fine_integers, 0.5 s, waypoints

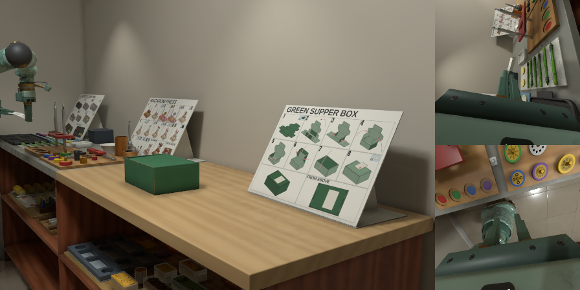R 349 -211 180, 0 0 -100, -5 -100 0, 30. L 381 283 182, 69 -71 -13, -9 10 -99, 0. Base. Camera -146 -2270 327, 59 80 -13, 81 -59 0
34943,-21133,18021,-31394,724,-6,2996,38062,28307,18205,-7620,19002,-16559,4,0,0,0

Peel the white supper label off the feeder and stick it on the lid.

34944,-21223,18001,-31378,725,-5,2996,38061,28193,18240,-7615,19009,-16543,0,61,-5191,-40
